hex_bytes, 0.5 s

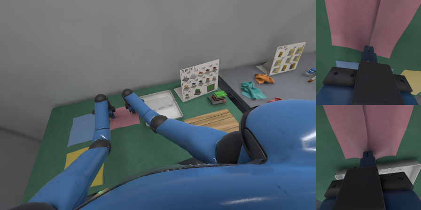R -203 756 469, 0 100 0, -30 0 95, 2. L -371 763 426, 0 100 -1, 30 -1 -95, 2. Base. Head -17 54. Camera 1613, 0 81 58, 100 0 0

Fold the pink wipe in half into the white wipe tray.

7FE7FA803800800800FFF805804818800800800DA9800800800800800
